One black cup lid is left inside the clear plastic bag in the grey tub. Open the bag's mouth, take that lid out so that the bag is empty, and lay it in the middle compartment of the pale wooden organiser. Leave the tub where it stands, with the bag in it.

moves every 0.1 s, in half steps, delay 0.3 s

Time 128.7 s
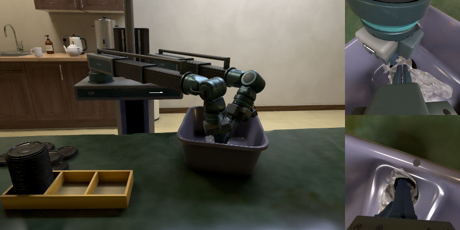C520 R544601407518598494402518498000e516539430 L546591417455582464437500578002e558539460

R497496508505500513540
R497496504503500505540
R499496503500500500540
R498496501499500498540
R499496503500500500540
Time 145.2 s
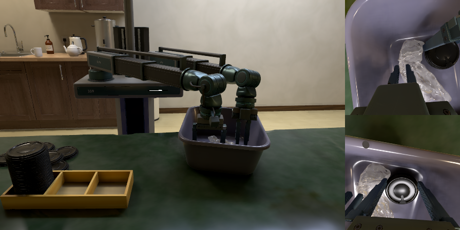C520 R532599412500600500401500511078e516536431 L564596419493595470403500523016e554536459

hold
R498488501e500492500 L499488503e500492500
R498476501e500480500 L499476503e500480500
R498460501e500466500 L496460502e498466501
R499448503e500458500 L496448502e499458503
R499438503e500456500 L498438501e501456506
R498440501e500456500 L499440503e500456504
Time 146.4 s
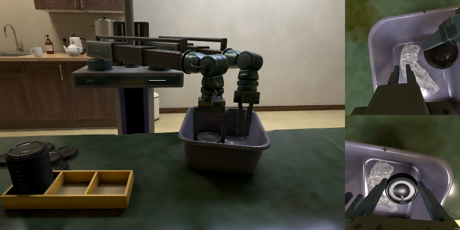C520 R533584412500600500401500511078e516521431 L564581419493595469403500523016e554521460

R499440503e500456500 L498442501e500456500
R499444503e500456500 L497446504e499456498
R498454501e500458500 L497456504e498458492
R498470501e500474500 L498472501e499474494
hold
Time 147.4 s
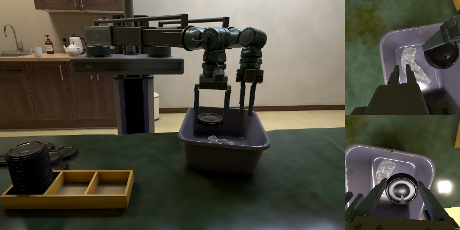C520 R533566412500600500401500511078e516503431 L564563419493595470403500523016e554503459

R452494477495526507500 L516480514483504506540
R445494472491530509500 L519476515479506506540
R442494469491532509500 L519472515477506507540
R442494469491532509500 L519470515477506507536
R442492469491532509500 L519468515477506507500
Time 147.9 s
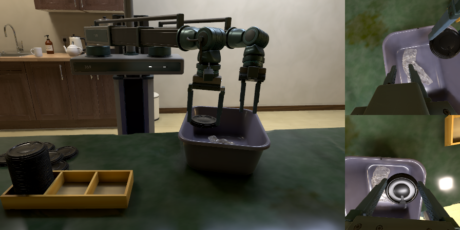C520 R525566408496600497403497525078e513503430 L567561421489591461403499526037e557503465

R442492469491532509500 L519466515478506509500
R442492469491532509500 L520464517478506509500
R442490471491534509500 L520464517477506507500
R440490470491534509500 L520462517477506507500
R440490470491532509500 L519460515478506509500
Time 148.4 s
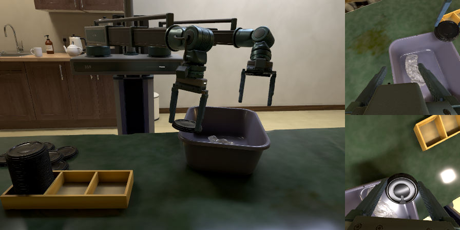C520 R509565399486599491416492554078e504503426 L573554425479580443405498532080e566503478

R442490471492532511500 L520458517478506509500
R442488471492532511500 L520456517477506507500
R442488471491532509500 L520454517477506507500
R441488472491532509500 L518452518478506509500
R441488472491532509500 L518452518478506509500
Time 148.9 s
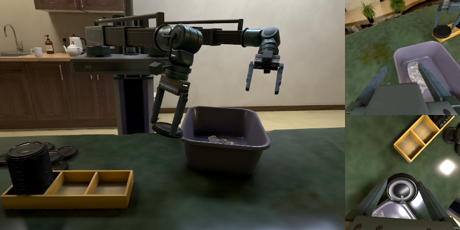C520 R494564390474596490438491578078e497503419 L579544429470564429407498537080e576503489

R442488474491532509500 L518452518477506507500
R441488472491534509500 L517456516480504506500
R441486472492532511500 L513466511485504506500
R443486473492532511500 L505478506
R443488473491532509500 L500490504496500502500
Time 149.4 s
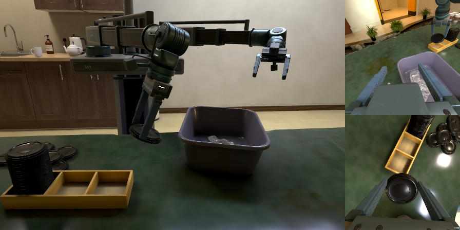C520 R478562382463593492466494594078e489503410 L585532434462546419410500543080e586503498

R451488478493526508500
R462490483495520507500
R480494492497512504500 L498496501
R493496499498504501500
hold
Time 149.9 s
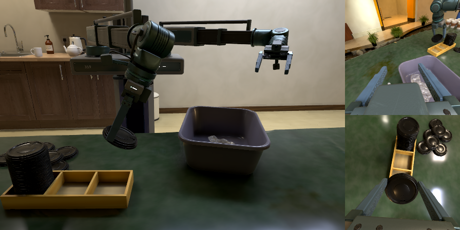C520 R463559375454589498494499600078e482503400 L586529435460541418410501544080e589503500

hold
R475496499
R448496500
R425496498
R411496498
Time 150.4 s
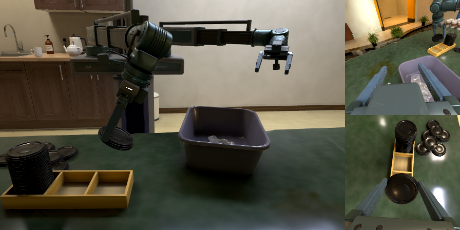C520 R462559374453588498497500600077e481503398 L586529435460540418410501544080e589503500

R404496497501500497500
R409496497
R423496499
R439494500
R466494499
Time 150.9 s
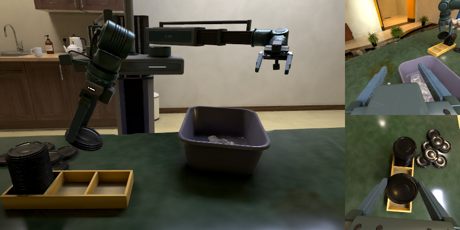C520 R442559373453588499497500600077e463503398 L586529435460540418410501544080e589503500

hold
R499496503
hold
hold
R498502501 L497504504
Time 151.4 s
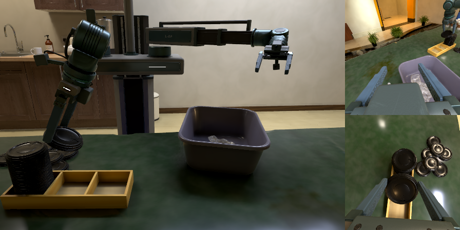C520 R429559373453588499497500600077e451503398 L586529435460540418410501544080e589503500

R498514501e501518497 L499516503e500518500
R498528501e500532500 L498528501e502532499
R498540501e497540499 L498540501e501540497
R498550501e493544499 L496550502e498544496
R499552503e493544499 L496552502e498544496
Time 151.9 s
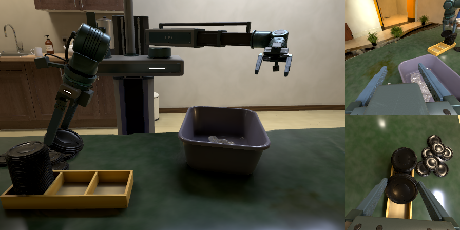C520 R429562373454589499497500600077e451505398 L586532435460541418410501544080e589505500

R497552504e496544500 L498550501e501544497
R496548502e497542499 L499544503e502542499
R498548501e499544498 L499544503e502544499
R499548503e499544498 L499546503e499544498
R499548503e500544500 L498544501e499544498
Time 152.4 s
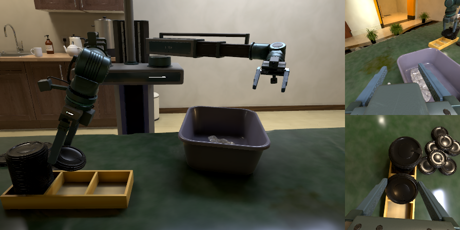C520 R429574373455589499497500600077e450517398 L586544435461542418410501544080e589517500

R498548501e499544498 L496544502e499544498
R498548501e499544498 L496544502e499544498
R498546501e502544499 L498542501e502544499
R498538501e506544499 L498536501e503544501
R499526503e506532499 L499522503e503532501
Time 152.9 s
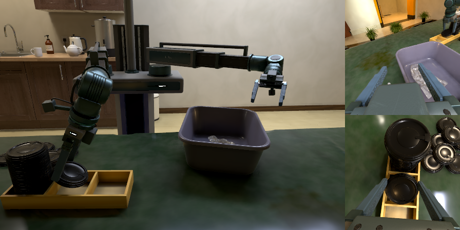C520 R429586373455589499497500600077e450530398 L586556435461542418410501544080e589530500

L499508503
hold
hold
hold
R500496500500500500496
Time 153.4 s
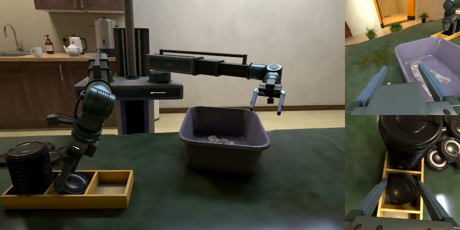C520 R429595373454589499497500600077e451539398 L586565435460541418410501544080e589539500

R503496501
R503496501
R503496501
R501496502500502500500
R499496503500502500510
hold
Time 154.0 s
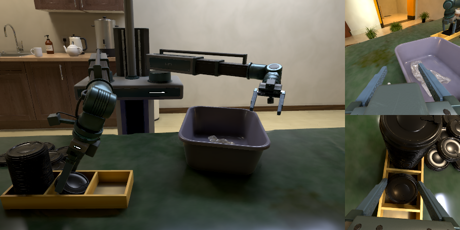C520 R430595373453588499497500600077e452539398 L586565435460541418410501544080e589539500

hold
hold
hold
hold
hold
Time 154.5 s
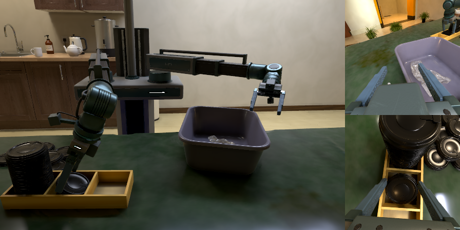C520 R430594373453588499498500600080e452539398 L586565435460541418410501544080e589539500

R498494501 L498492501
R498484501e500488500 L498484501e500488500
R498470501e500474500 L497470504e500474500
R498456501e503462501 L497456504e500462500
R498446501e505456502 L498446501e502456499
R499438503e510456502 L498438501e503456501
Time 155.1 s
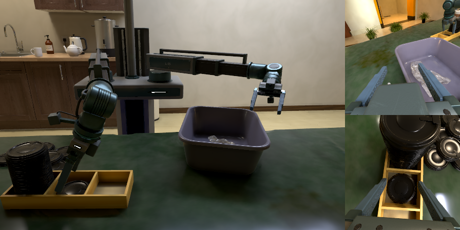C520 R430594373453588499498500600080e452538398 L586564435460541418410501544080e589538500

R499440503e507456501 L498442501e501456502
R498444501e503456501 L499448503e500456500
R496444502e500456500 L498448501e500456500
R496444502e501458502 L496446502e500458500
R498444501e503456501 L496448502e500456500
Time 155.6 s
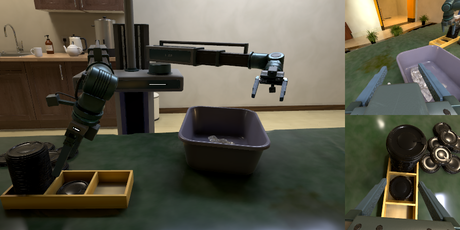C520 R430581373451587499498500600080e453526398 L586551435460539417410501544080e589526501

R498444501e503456501 L498448501e502456499
R498446501e501456502 L498448501e502456499
R498446501e501456502 L499450503e500456500
R498452501e496456502 L497456504e499456498
R497464504e494464501 L496468502e498464496
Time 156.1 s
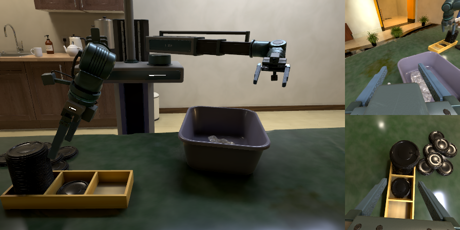C520 R430569373452587499498500600080e453513398 L586538435460539417410501544080e589513501

R497482504e496482502 L498482501e501482497
R498494501
hold
hold
hold
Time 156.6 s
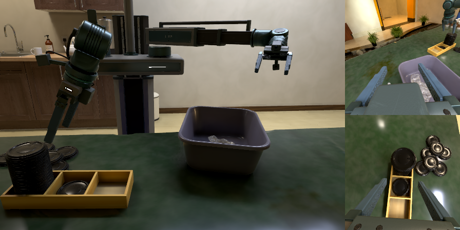C520 R430559373453588499498500600080e452504398 L586529435460541418410501544080e589504500

hold
hold
hold
hold
hold
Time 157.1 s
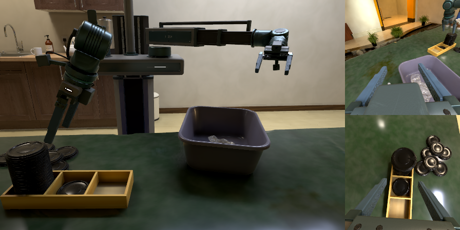C520 R430560373453588499498500600080e452504398 L586530435460541418410501544080e589504500

hold
hold
hold
hold
hold
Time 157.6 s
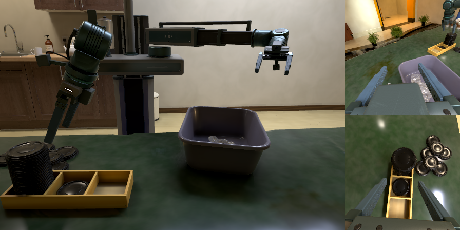C520 R430560373453588499498500600080e452504398 L586530435460541418410501544080e589504500

done
